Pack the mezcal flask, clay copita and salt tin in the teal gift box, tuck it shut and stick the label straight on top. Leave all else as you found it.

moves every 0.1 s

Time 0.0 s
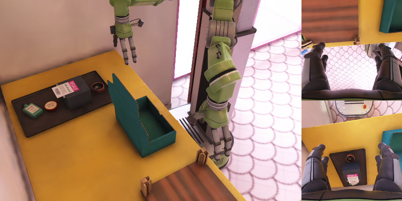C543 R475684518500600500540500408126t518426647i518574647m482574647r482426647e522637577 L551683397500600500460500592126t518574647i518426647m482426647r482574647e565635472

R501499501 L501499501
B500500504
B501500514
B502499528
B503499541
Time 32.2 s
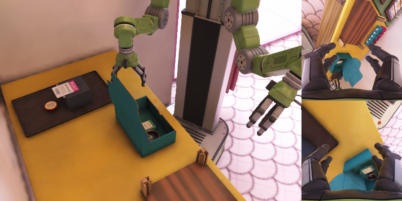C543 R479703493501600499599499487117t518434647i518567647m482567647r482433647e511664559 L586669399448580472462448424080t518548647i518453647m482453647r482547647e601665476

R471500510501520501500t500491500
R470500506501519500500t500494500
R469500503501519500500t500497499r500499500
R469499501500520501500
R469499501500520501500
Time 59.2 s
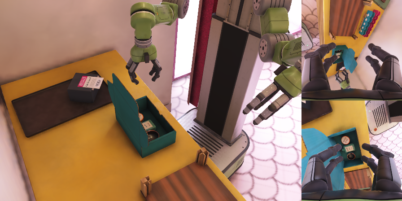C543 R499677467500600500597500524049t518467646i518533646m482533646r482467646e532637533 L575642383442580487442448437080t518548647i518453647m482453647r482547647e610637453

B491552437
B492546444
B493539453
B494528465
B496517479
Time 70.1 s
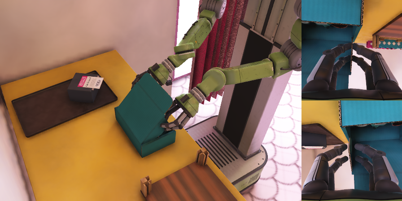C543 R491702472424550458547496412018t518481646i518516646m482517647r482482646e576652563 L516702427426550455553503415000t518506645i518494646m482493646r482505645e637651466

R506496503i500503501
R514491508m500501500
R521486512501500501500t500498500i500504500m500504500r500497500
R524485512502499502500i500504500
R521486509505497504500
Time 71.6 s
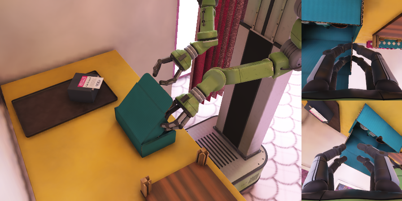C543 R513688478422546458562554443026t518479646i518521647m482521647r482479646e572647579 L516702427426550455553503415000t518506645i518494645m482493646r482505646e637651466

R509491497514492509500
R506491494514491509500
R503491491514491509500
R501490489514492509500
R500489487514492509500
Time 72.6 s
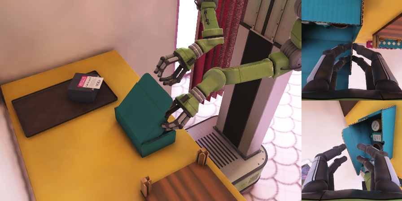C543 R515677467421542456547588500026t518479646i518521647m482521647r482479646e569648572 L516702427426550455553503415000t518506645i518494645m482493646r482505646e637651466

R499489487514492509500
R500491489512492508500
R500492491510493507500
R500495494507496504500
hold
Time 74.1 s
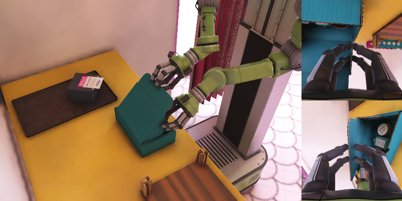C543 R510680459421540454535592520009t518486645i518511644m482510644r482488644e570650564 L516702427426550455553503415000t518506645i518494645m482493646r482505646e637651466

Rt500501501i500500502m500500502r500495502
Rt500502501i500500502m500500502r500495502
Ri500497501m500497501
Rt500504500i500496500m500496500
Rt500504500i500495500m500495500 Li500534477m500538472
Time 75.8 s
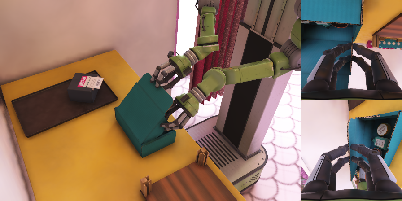C543 R510680459421541454535591521000t518491646i518504645m482504645r482490644e570650564 L516702427426550456553503415000t518506645i518494646m482493646r482505646e637651466

Lt500493497i500510496m500511495r500490496
Lt500501500i500499500m500499500r500501500
Lt500501500
Lt500501500i500498500m500499500r500502500
Lt500501499m500499499r500502499
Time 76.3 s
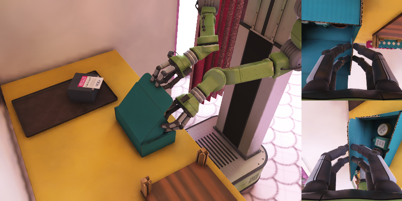C543 R509680459421540454535591520000t518491646i518504645m482504645r482490644e570650564 L517702427426550455553503415002t518510646i518492646m482490647r482508646e637651466

Lt500505500i500494500m500495500r500507500
Lt500509499i500492500m500492499r500509500
Lt500508500i500492500m500493500
Lt500503501
L502498502t500500501i500497501r500503501
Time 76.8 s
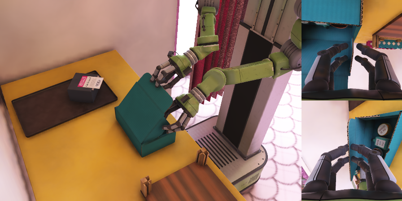C543 R509680459421540454535592520000t518491646i518504645m482504645r482490644e570650564 L517702427426550455553504415019t518518646i518483646m482482646r482517646e637651466

L509493507
L518488510500499500500
L526487506501497498500
L529489498503493497500
L531493487505489495500
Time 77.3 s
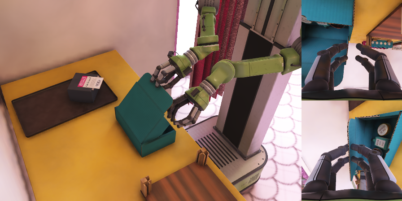C543 R510680459421540454535592520000t518491646i518504645m482504645r482490644e570650564 L528697428431554452559504419019t518518647i518482647m482482646r482518647e645648466

L531497478505486492500
R501501501498500503500 L521496472506486491500
R502503501496500506500t501527483i500470479m500469478 L508494469507487490500
R502505501495500508500 L485489467508490491500
R502505501495500508500 L467486467509493491500
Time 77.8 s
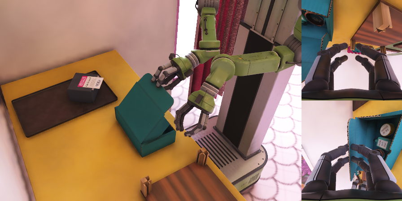C543 R510681460418531452527595516000t518491646i518504645m482504645r482490644e570650565 L532694413451569448575503434019t518518647i518482647m482482646r482518647e639649470

R502505501494500509500 L456485468510495490500
R502505501494500509500 L453485472510496490500t500503500i500497500m500497501r500503500
R502505502495500509500 L453488483510499489500
R503504502495500508500 L455493496510502489500m500497500
R503504502494500508500 L458498510510506488500
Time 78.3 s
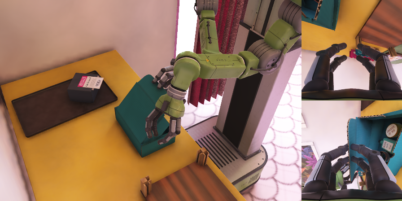C543 R511683460414515451513599508000t519491646i518504645m482504645r482490644e569652565 L508690404466585460577500436025t518520647i518480647m482479647r482521647e603648458

R502504502494500509500e499501497 L460502521510510488500e448488484
R502504502494500509500e499502492 L461506529510512488500
R502504501495500509500e499503491 L461508533510512489500
R501505501495500509500e500504489 L460509536510512489500
R501505501494500509500e500504488 L461509536510512489500
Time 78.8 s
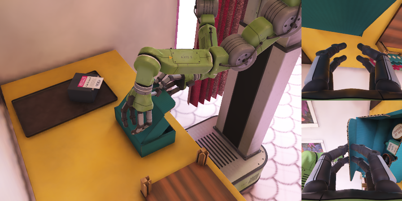C543 R512686461413498450498600499000t519491646i518504645m482504645r482490644e568653561 L487695420480596482561498421025t518521647i518479647m482479646r482521647e577639452

R501505501494500509500 L463511536510512488500
R502505501494500509500 L468512535510511489500
R501505501494500509500 L482517532506507494500
R502505501495499509500 L496522526
R502504501495500508500 L506521518
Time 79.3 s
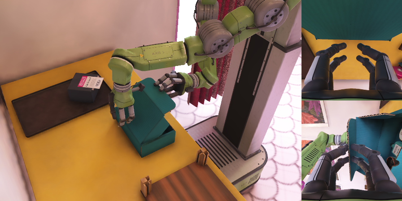C543 R512688461415480451483598490000t519491646i518504645m482504645r482490644e568655554 L476704437492599494550499414025t518521647i518479647m482479646r482521647e557627453

R503503501495500507500 L508513511
R502502500497500505500 L506506505
Rt500527482i500470480 L502502501
Li500499500
hold
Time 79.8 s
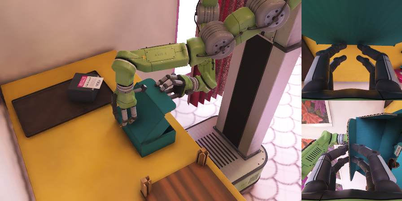C543 R512689461416474452478597487000t518491646i518504645m482504645r482490644e568655550 L478707438491599494550500414025t518521647i518480647m482479646r482521647e558629454

hold
Li500498500
R502498501
R502497500
R502498500
hold
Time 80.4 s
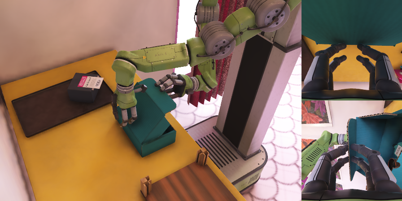C543 R513689461416475452478597488000t518491646i518504645m482504645r482490644e568655550 L478707438491599494550500414025t518521647i518479646m482479646r482521647e559629454

hold
R501504500498500503500t500526484i500473483m500472482r501526485 L502500501
R501509501497500504500t500522487i501478488m501477486r501522489 L503500502i500499501
R500512500497500504500t500520489i501482490m501480489r501518491
R498512499498500503500t500518490i501485492m501483491r501515493 L502501501
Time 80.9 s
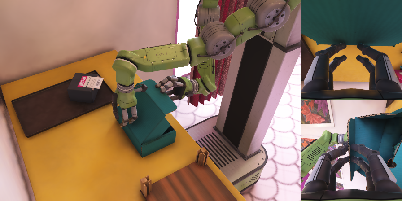C543 R513692461417470452474595485000t518491646i518504645m482504645r482490644e568655545 L478706439490599494551500414025t518521647i518479646m482479646r482521647e559629454

R495510497t500517491i501487493m501485492r501513494
R493509496t500516492i501488494m501486493r501511495 Li500498501
R492509496t500515493i501488495m501487493r501510496
R492509496t500514493i501488495m501487493r501508497
R493507496501500497500i501488494m501487493 L503502501
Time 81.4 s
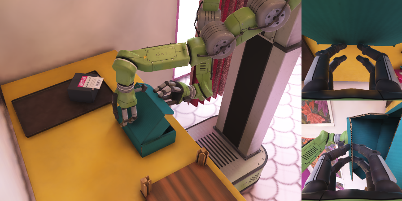C543 R510696460418468453472595484000t518492645i518505646m482505646r482491643e567655535 L478706439490599494551500414025t518521647i518479646m482479646r482521647e559629454

R493507496502500495500t500510496i501491496m501489495r501505499
R495507498504500491500t500503499i500496499m500496499r500501500
R498507499507500487500t500499500i500499499m500499499r500499500 L503503501
R499506500509500484500t500498500i500500499m500500499r500499500
R499503500510499483500t500501500i500497498m500497498r500501500 Lt501501500
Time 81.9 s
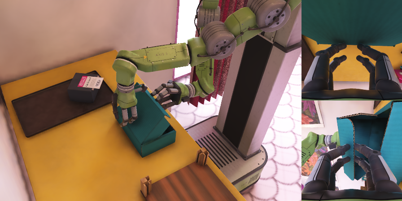C543 R509700459414486451488599493004t518489646i518509647m482509647r482488644e568655544 L478706439490599494551500414025t518521647i518479647m482479646r482521647e559629454

R499502500510499482500t500501500i500498499m500498499r500502500 L503503501i500497501
R500503501510500482500t500499500i500499498m500499498r500499500
R501503501511500482500t500493500i500507497m500507497r500493501
R501503501511500481500t500498500i500504497m500504497r500497501 L504504502
R502502502510499481500t500493500i500510499m500510499r500490502
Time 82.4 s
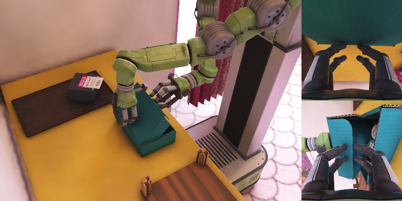C543 R509702459415521452518598511017t518482646i518515645m482515646r482482645e569653557 L478706439490599494551500414026t519521646i518479647m482479646r482521647e559629454

R503503502509499482500t501494500i500506501m500506501r500490502
R504504502510500483500t501491499i500508501m500508501r500489501e503499506 L505504502e501500500
R504505502510500483500t501493500i500505501r500491501 L505505502e502500500
R504508502509500484500i500506500m500506500r500491500 L506506502e502501500
R505510502507500486500t500500501r500493500 L507506503t500501501e502503501
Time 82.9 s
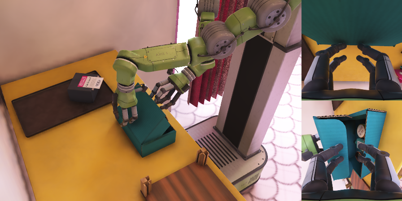C543 R511705460426552457545585526037t519471646i518524646m482524646r482469646e570651560 L478706439490599494551500414026t519521646i518479646m482479646r482521647e559629454

R504512501505500490500t499502500i500502500m500502500 L507507503e503504501
R503513501503500495500r500502501 L507507503e503504501
R503513501502500498500r500504501 L508507504i500496501e504505501
R503513501t500501500r500504501 L509507504
R502511501r500504500 L509507504
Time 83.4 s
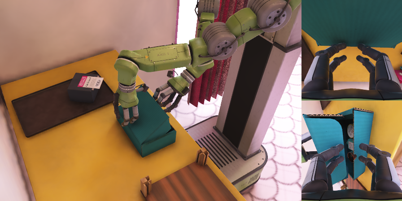C543 R513712461431561460552580531036t518474646i518526646m482526646r482471646e570651559 L479707440490599494551500414026t518521647i518479646m482479646r482521647e561630455

R502508501t500503499i500495499m500495499r500504499 L509507504
R504507502t500507498i500489497m500489497r500508498 L510507504500500500500
R506506504t500505499i500490498m500490498 L510508504499500501500
R512501512500503499500t500501500i500497499m500497499r500502500 L510510504498500503500
R516494522500507498500t500501501i500496500m500496500r500502501 L511511504498500503500
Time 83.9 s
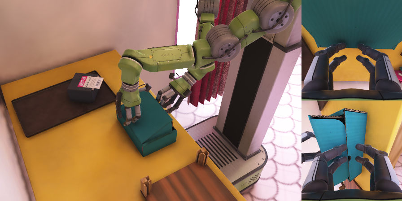C543 R516715464431561461553579530020t518481644i518517644m482517644r482480644e570652560 L481707441487599492551500414027t518521647i518478646m482479646r482521647e565634456

R503487531500512497500t500505499i500491498m500491498r500507499 L512513505498500503500i500498502
R483483536501516497500t500509498i500488497m500488497r500511497 L509513504498500503500t501501500
R468481537501518497500t500498502i500504503m500504503r500498502 L507513502498500503500
R464481533501518497500i500506504m500506504r500495503 L505512501i500498501
R476487521500512498500t500499501i500500501m500500501r500501501
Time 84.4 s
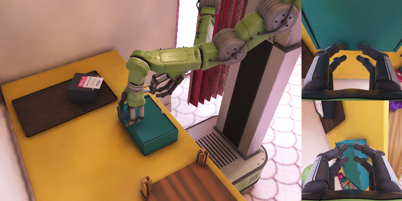C543 R507707482427565481564576515016t518483646i518514646m482514646r482483646e573649566 L483710442481598490551501414027t519522646i518479646m482479646r482521647e571638458

R491495508t500500501i500503501m500503501r500500501
Rt500502499i500498499m500498499r500503499
Rt500499501i500504501m500504501r500499501 Li500498502
hold
L505508500t500500501
R499500499 Lt500499501
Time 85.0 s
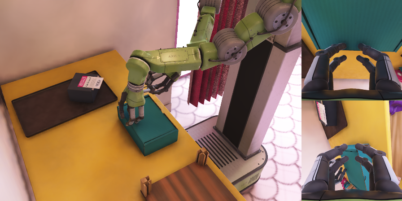C543 R505706484427566484565575512018t518483647i518516646m482516646r482483646e573649566 L483710442481598490551501414027t519522646i518479647m482479646r482521647e570638458

hold
hold
R500500500
hold
hold
R480492509501506499500 L505496500t500502500i500496501m500498500r500502500
